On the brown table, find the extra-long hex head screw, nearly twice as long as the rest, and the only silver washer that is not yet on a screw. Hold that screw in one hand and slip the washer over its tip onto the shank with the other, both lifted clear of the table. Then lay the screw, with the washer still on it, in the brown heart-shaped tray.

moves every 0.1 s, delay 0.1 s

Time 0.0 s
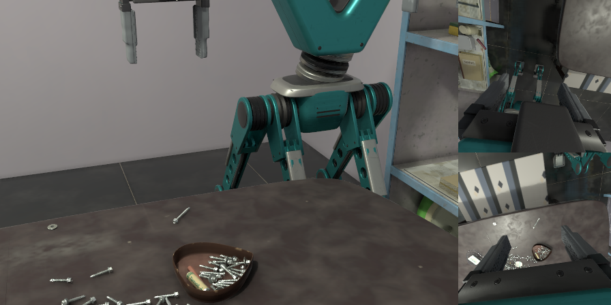C522 R478542449500600500594500533094e436508506 L584528471500600500406500467094e645491509

hold
R500502500 L500502500
R500508500e500508500 L500508500e500508500
R500516500e500517500 L500516500e500516500
R500522500e500520500 L500522500e500521500
R500526500e499519502 L500526500e501523500
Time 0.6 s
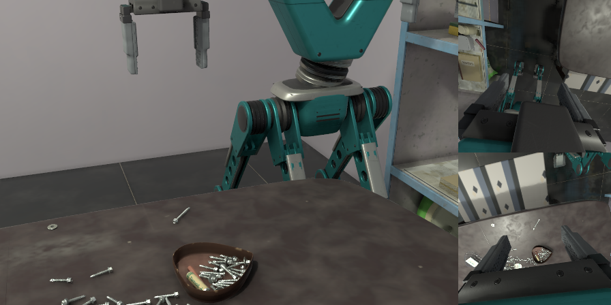C522 R478547449500600500594500533094e436512506 L584533471500600500406500467094e645494509

R500523500e499520501 L500524500e501523500
R500521500e500520500 L500521500e500521500
R500520500e500520500 L500519500e500520500
R500520500e500521500 L500520500e500520500
R500520500e500521500 L500520500e500520500
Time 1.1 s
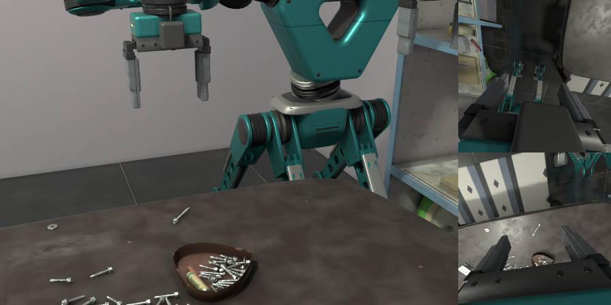C522 R478560449500600500594500533094e436523507 L584546471500600500406500467094e645506509

R500520500e500521500 L500519500e500520500
R500518500e500520499 L500518500e500519500
R500513500e501520498 L500514500e499516500
R500507500e501514498 L500507500e499510500
R500502500
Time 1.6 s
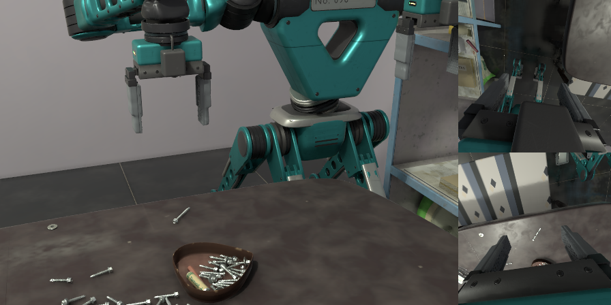C522 R478569449500600500594500533094e436535506 L584555471500600500406500467094e645518509

hold
hold
hold
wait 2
R500500500500502500500
R500500500500504500500
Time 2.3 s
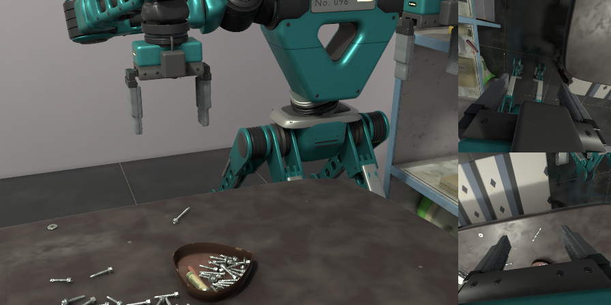C522 R478569449500600500595500532094e436535506 L584555471500600500406500467094e645518509

R501501499500507500500
R501501499500509499500
R501501499500512499500
R501502498501514500500
R502502498501516500500e500501497
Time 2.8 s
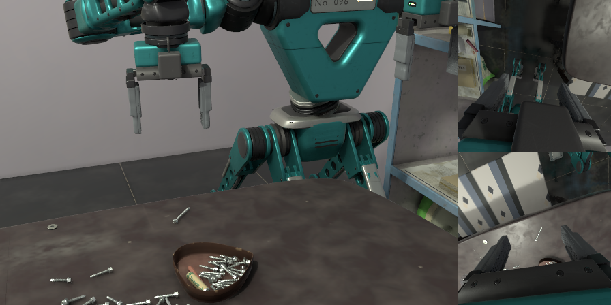C522 R478570449501600500599499516094e436535506 L584555471500600500406500467094e645518509

R502502498500519499500
R502501498500521499500
R502503498501522499500e501500497
R503503497501524499500
R503502497501526500500e501498497 Le499500500
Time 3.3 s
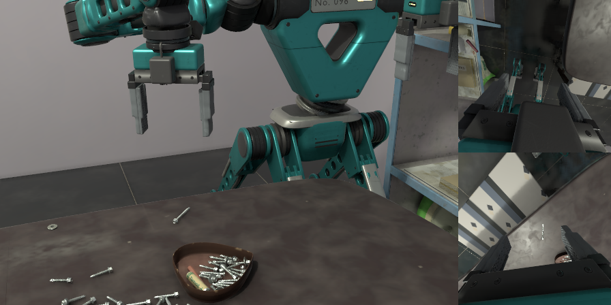C522 R480571447503600501596498472094e437536504 L584555471500600500406500467094e645518509

R503502497501528500500
R503501496501530500500
R503503497502531499500
R503503496501532500500e501497498 Le499500500
R503502496501533500500e501495498
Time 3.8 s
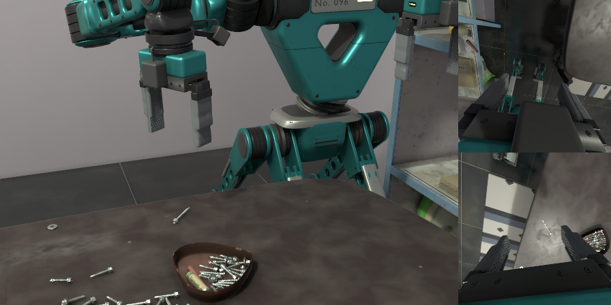C522 R481572446504600502570499429094e438536503 L584555471500600500406500467094e645518509

R503500496501534500500e500497496
R503502496502535500500e501499497
R503501496502536500500e501499496
R502501496502536501500e501498497
R502501496501535501500e501497496
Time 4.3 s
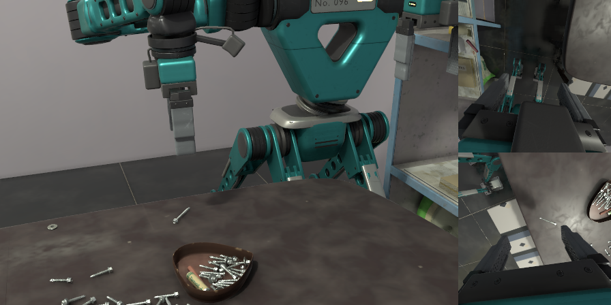C522 R483573443504600503511502401094e439535501 L584555471500600500406500467094e645517509

R502501495501535501500e502496497 Le499500500
R502500495501536501500e502497496
R501500496501536501500e502498496
R501500496501535501500e501496498 Le500500500
R501500496501534501500e502496499
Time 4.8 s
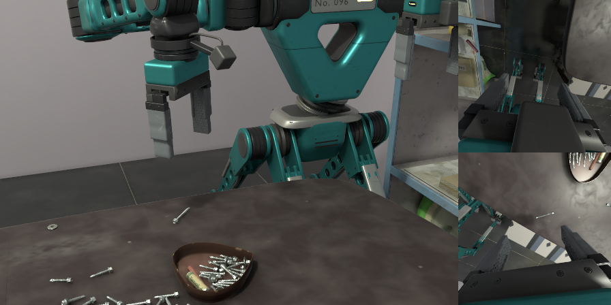C522 R484573441504600502446504416094e440533499 L584555471500600500406500467094e645517509

R500499496501533501500e503496499
R500500496501532501500e503495498
R500500496500531502500e502495498
R499499496500529502500e502496498
R499499496500527501500e501497499
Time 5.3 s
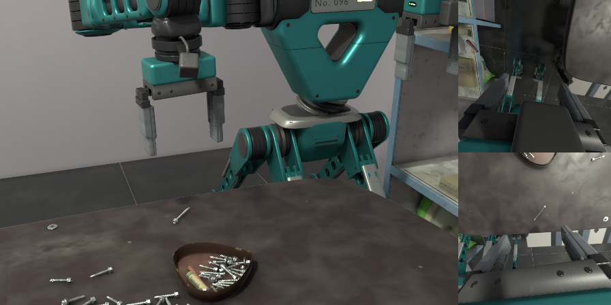C522 R484573439502600501407502463094e441531498 L584555471500600500406500467094e645517509

R499499497500526501500e502497498
R499499497500524501500
R498499497500522501500
R498499498500520501500e501496500
R499499498500518501500
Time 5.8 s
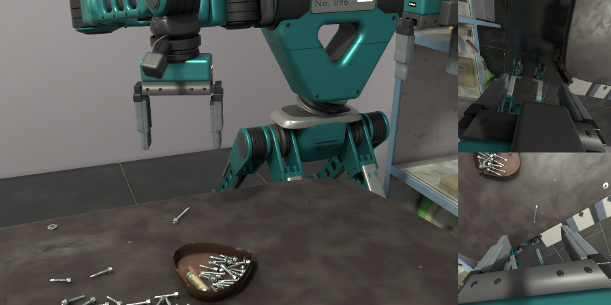C522 R483572437501600501401501512094e442529497 L584555471500600500406500467094e645517509

R499499498499515500500
R499500499500513500500
R499499499500510500500e501495500
R500499499500507501500
R499499499500505500500
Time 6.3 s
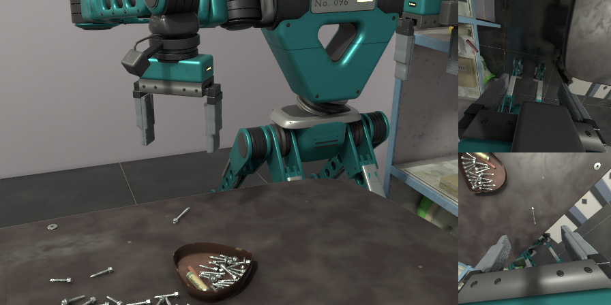C522 R482572436500600500406500533094e442528497 L584555471500600500406500467094e645517509

R499500500500503500500
R500500500
hold
hold
R500503500500500500460 L497500499499496502460e502496502
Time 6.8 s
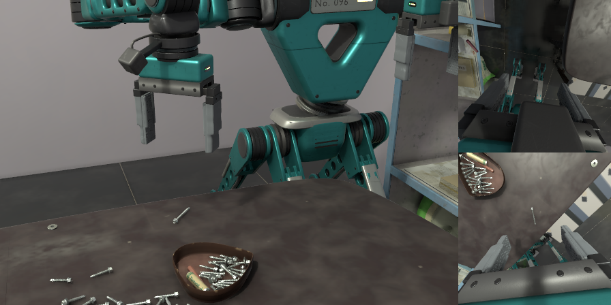C522 R482572436500600500407500537094e442527497 L584555471500600500406500467094e645517509

R500506500500500500460 L494501497499491504460e502492503
R500511500500500500460 L490501495499485507460e503495503
R500515499500500500460 L487501494498479510460
R500517499500500500460 L484501493499474512460
R500518500500500500460 L481501491500471515460
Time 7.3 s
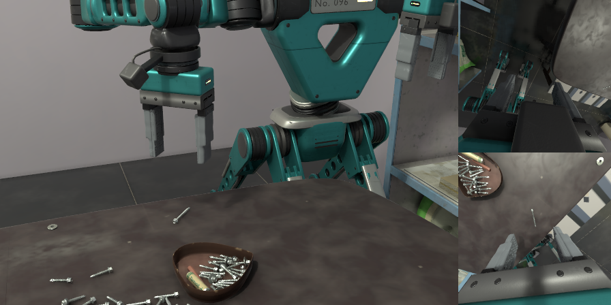C522 R482577436500600500407500537063e442528497 L579556469488599496419488443068e646516510

R500519500500500500464 L479501490501469516460
R501518499 L479501491503469517462
R501517499 L479500491505470518500
R500516499 L481500491506471518500
R500512500 L483500492506475516500
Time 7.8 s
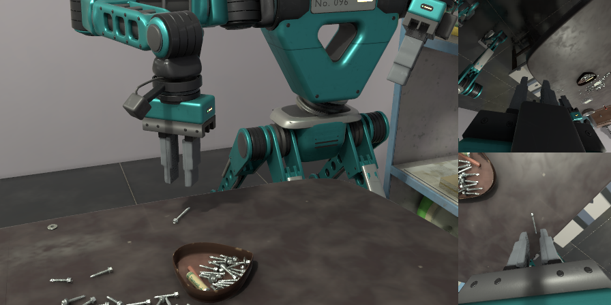C522 R483587435500600500407500537022e442530497 L568556464462592487470475408023e648521510

R500507500 L485500494506479514500
R500503500 L489500495505485510500
L493500497504491507500
L496500499502495504500
hold
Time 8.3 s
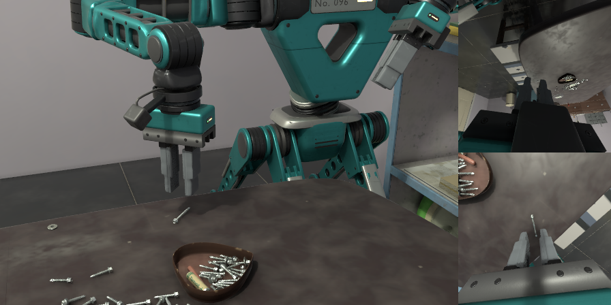C522 R483590435500600500407500537022e442530496 L561556461449584482504482402016e649526510

hold
hold
R500505500
R500510500500499500500
R500516500
R500520499
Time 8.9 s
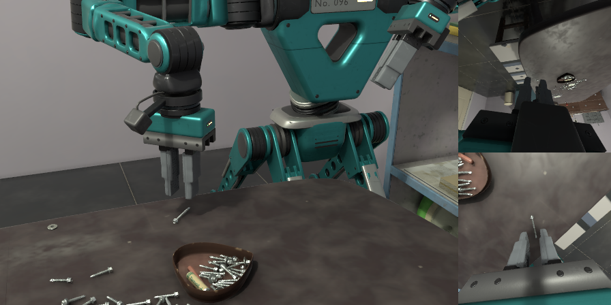C522 R483593435500600500407500536022e442531496 L561556461449584482505482402016e649526511

R500518499
R500513500
R500507500
R500504500
hold
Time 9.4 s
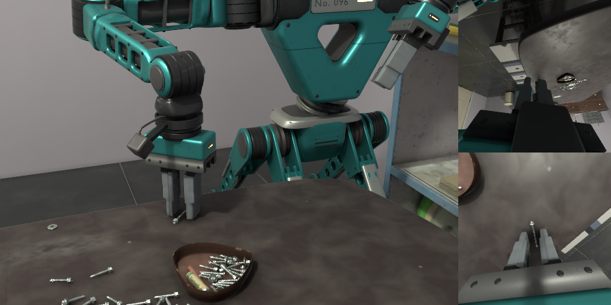C522 R483600435500600500407500536022e442532495 L561556461449584482505482402016e649526511

hold
R500501500
R500502500
hold
L500500499
hold
hold
R500502500500500500478
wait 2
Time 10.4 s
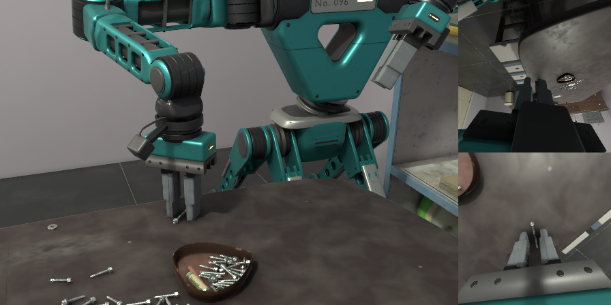C522 R483600435500600500407500536021e442532495 L561556461449584482505482402016e649526510

hold
hold
hold
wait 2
R500498500 L497500499502497503500
R500494500 L494500497504492506500
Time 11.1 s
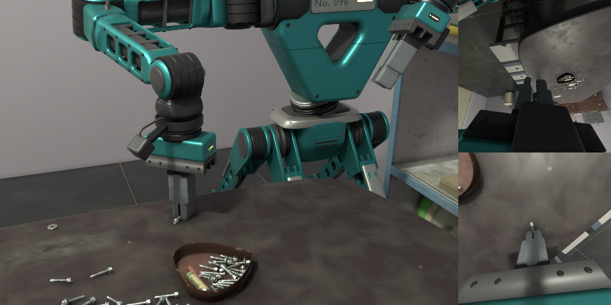C522 R483600435500600500407500536002e442532495 L561556461449584482505482402016e649526510

R501486500500496500500 L490500495506487510500
R503481501500490500500 L486500494509483514500
R507478501500480499500 L484500493511481517500
R510477501500471499500 L483499492513480518500
R511478501500467499500 L482499492515479519500
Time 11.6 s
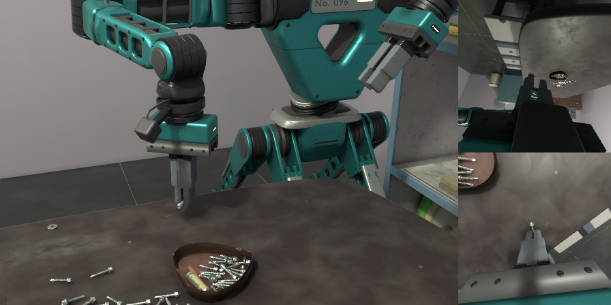C522 R484593435501600500402501520002e442531496 L555556458437575479532499405016e650531510

R511479502500465500500e504492496 L481499492516479521500
R512479502500465499500 L481499492517481522500e499515500
R513479501500465499500 L482499491518482522500
R512481501500465499500 L483499492519484521500
R511481501500465499500 L484499492519486520500
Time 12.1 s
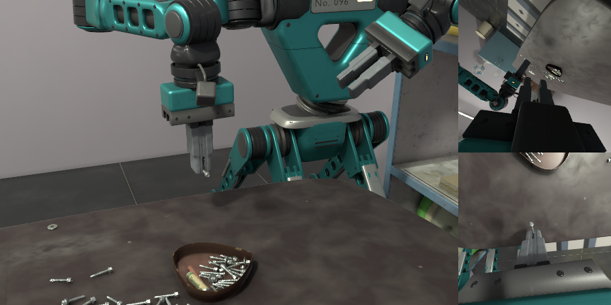C522 R491581436502600500410502456002e444528494 L545555454421554472555544430016e648539510

R511480502500465499500 L484498492519487520500
R512480502499465499500 L483498493519488521500
R512480501499465499500 L483499493521490522500
R512480501499464499500 L483499492522491523500
R512479501499463499500 L482499491522492522500
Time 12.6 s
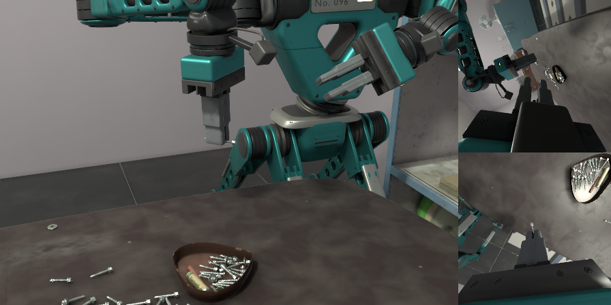C522 R497570437503600501457502410002e447525491 L536555450410532469541585467016e644549509

R512479502499463498500e507490494 L481498492520494521500
R511480502499466499500 L479500491516496516500
R510483501499471499500 L477501491511497511500
R507489501500479499500 L474502491505499506500
R504493500500487499500 L475503491
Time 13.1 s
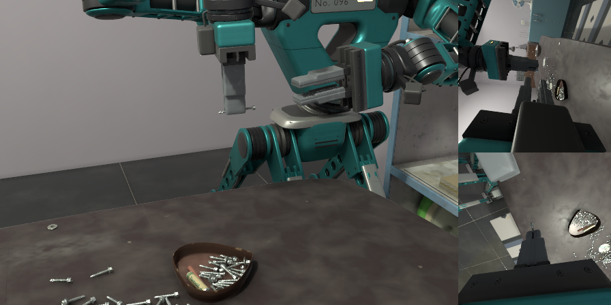C522 R503559438504600501521500402002e450521488 L524554445406512467511599502016e633560508

R502497500500493500500 L480502493500500500500
L487501495
R500500500 L494501497
hold
L500500500
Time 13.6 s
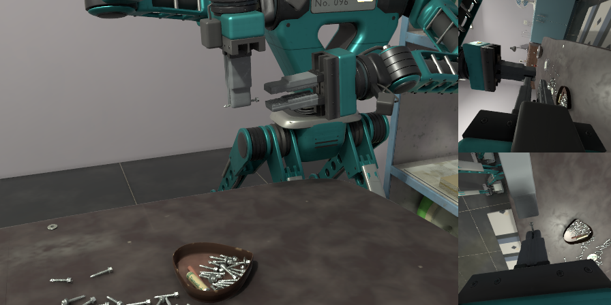C522 R504557438505600502533500406002e451521487 L515555442406510467510599503016e623561506

hold
hold
L497500499
L494500497
L492500497
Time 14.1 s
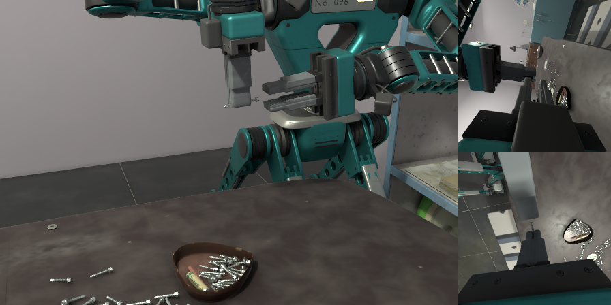C522 R504557438505600502533500406002e451521487 L514555441406510467510599503016e622561506

L492501498500500500484
L495501498
L497500499
hold
hold
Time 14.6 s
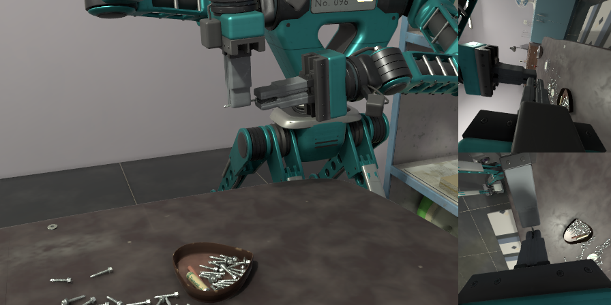C522 R504557438505600502533500406002e451521487 L511555440406510467510599503005e618561505

hold
hold
hold
R500500500500500500524
hold
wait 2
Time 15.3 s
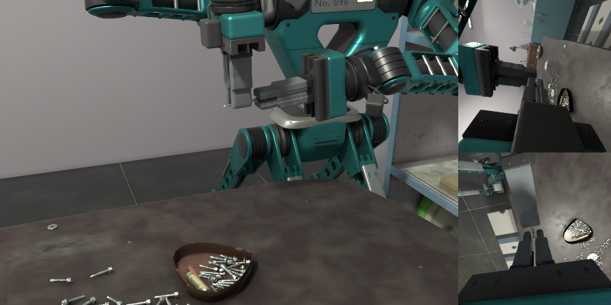C522 R504557438505600502533500406015e451521487 L511555440406510467510599503005e618561505

hold
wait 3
R498498499
R495494498
R489492497
R481493496
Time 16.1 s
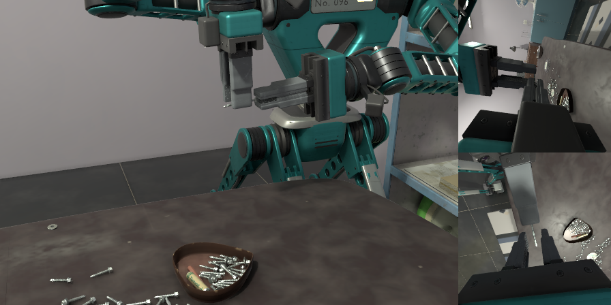C522 R503556438505600502533500406026e451521487 L511555440406510467510599503005e618561505

R472499494
R464509493
R459518493499500501500
R457523493499501502500
R458524494
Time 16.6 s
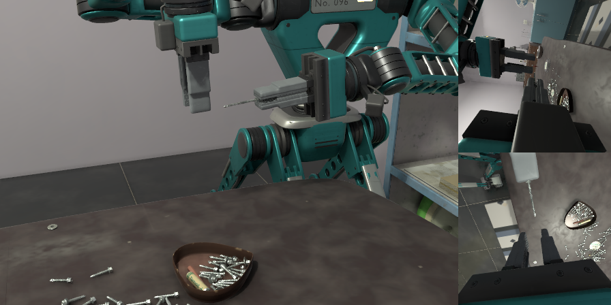C522 R485559434504600501533500406026e444525494 L511555440406510467510599503005e618561505

R458524494
R457525494500500501500
R455526494
R455526493499501502500
R457525494
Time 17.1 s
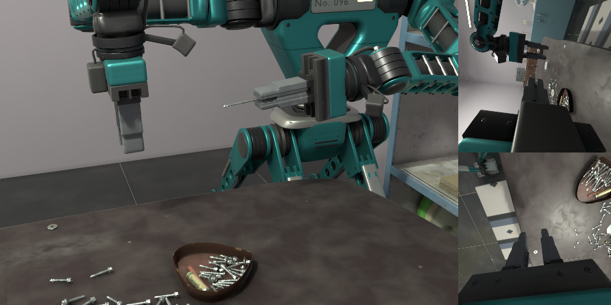C522 R463572431503600501532500405026e440529500 L511555440406510467510599503005e618561505

R459524494
R460524494499500501500
R463526495
R470528496
R481524497500501501500
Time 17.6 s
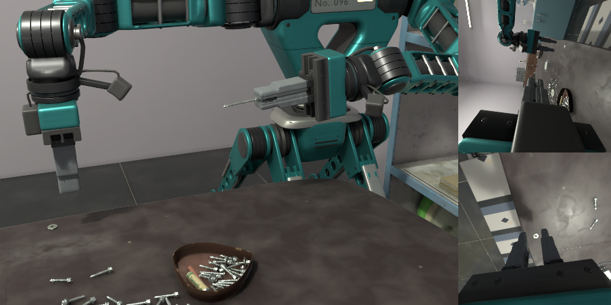C522 R440586428501600500532500405026e439532501 L511555440406510467510599503005e618561505

R492517498
R498510499499500501500
R499504500
hold
hold
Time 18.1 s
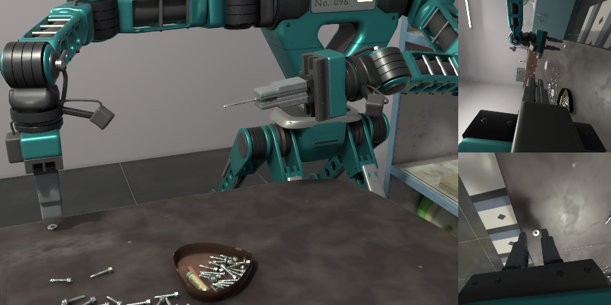C522 R435594427500600500531500405026e439533501 L511555440406510467510599503005e618561505

hold
R500503499
R500507499
R499510499
R499512498
R499511498
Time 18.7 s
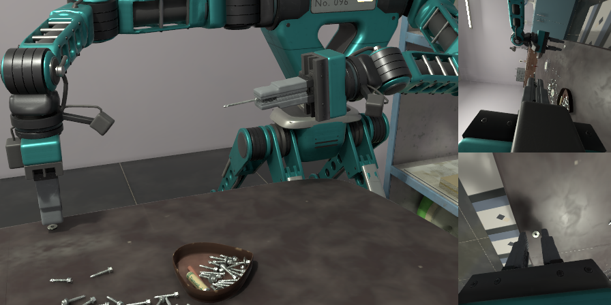C522 R435597427500600500531500405026e439533500 L511555440406510467510599503005e618561505

R499508499
R500504500
R500503500
hold
hold
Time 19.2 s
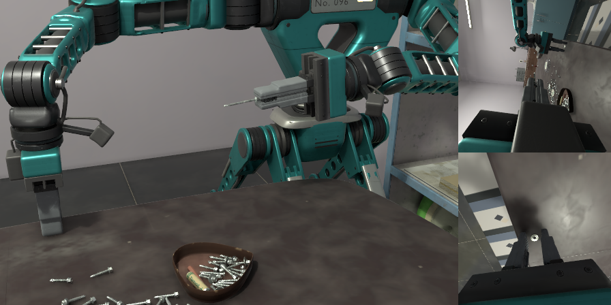C522 R435600426500600500531500405026e440534499 L511555440406510467510599503005e618561505

R500502500500500500474
hold
hold
hold
hold
hold
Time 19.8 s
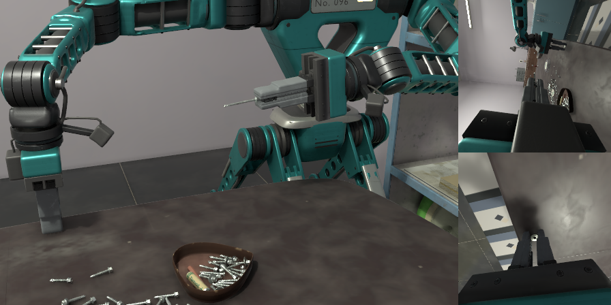C522 R435600426500600500531500405014e440534499 L511555440406510467510599503005e618561505

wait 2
R500497500
R500491500
R503482501501500498500
R506478501501500495500
R511480502502501491500
R517484503502501488500
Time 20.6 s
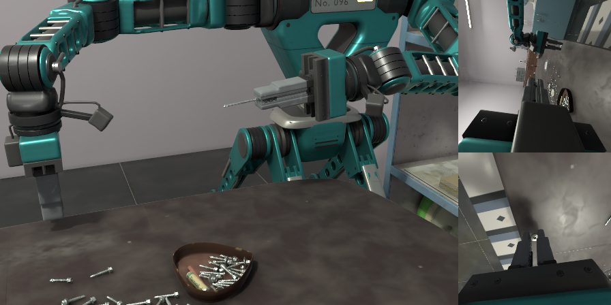C522 R436593427505600501531499405014e440533499 L511555440406510467510599503005e618561505

R522487504503501485500
R524489505504502483500
R525490506504502482500
R526489506504501481500
R524488505504501482500
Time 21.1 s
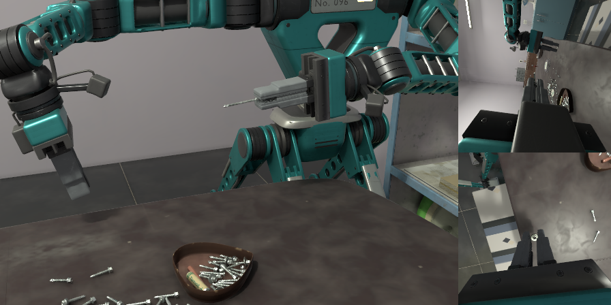C522 R448587429532595506528497404014e440533499 L511555440406510467510599503005e618561505

R523489504504501483500
R524488505504501483500
R525487505504501482500
R524487505505501482500
R524487505505501481500
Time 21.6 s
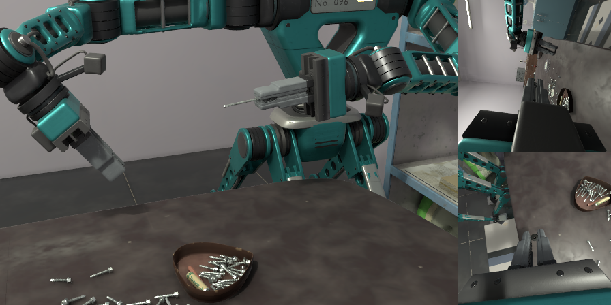C522 R462579432564576512524495403014e441534498 L511555440406510467510599503005e618561505

R524487505504501481500
R523486505504501482500
R523486505505501482500
R523486505505501482500
R521486505505501483500
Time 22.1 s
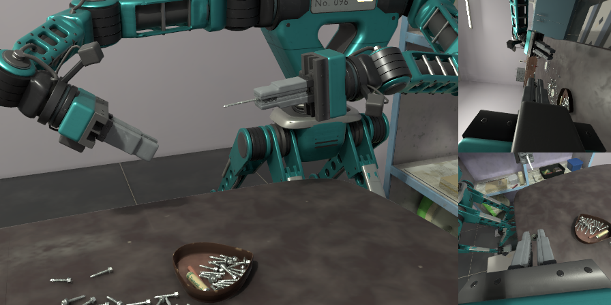C522 R474572434585551515521495402014e441535498 L511555440406510467510599503005e618561505

R520487505504501483500
R521486505504500482500
R522486504505500482500
R522485504505500482500 L501500500
R521485505505500482500 L502500500500501500500
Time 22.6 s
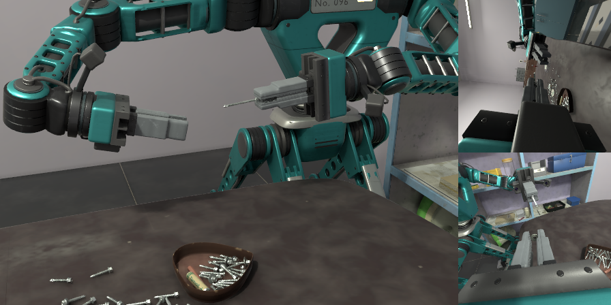C522 R486564437597519518518498402014e440538499 L511555440406510467510599503005e618561505

R520487505504500485500 L505500501500503500500
R520490504504500487500e500499500 L509501503500505499500
R521492504502500491500 L513501505500507500500
R521494504501500495500 L514500506500509500500
R516497504 L512500504500508500500
